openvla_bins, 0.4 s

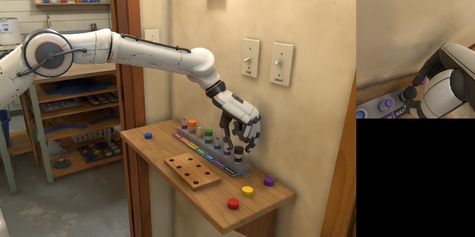R 197 88 954, 0 93 37, 95 11 -28, 20, tips 21 38 176, 22 95 178, 10 64 90, -14 60 80, -31 59 73. Camera 528, -1 -93 -37

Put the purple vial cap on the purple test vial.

128 116 100 137 142 128 53 128 128 128 128 128 128 127 128 134 128 127 132 127 128 132
